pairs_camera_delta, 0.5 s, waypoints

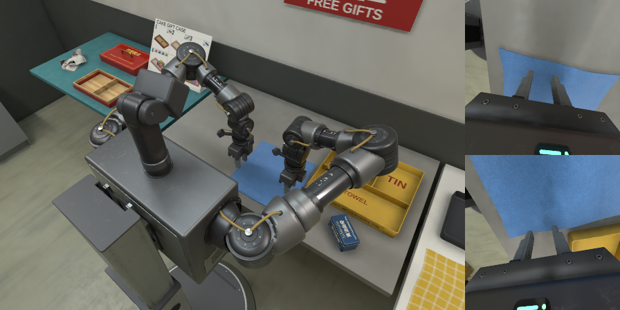R 217 122 1118, 4 67 74, 59 -61 52, 37. L 37 28 1213, 3 67 74, 59 -61 53, 36. Base. Camera 979, -4 -67 -74

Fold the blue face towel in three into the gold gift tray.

R: position x=+5 y=+30 z=+37 rotation rx=-0.1 ry=+0.0 rz=+0.1 grip=-37 | L: position x=+5 y=+29 z=+36 rotation rx=+0.1 ry=+0.2 rz=-0.2 grip=-36 | base forward=+0 left=+0 turn_left=+0.0
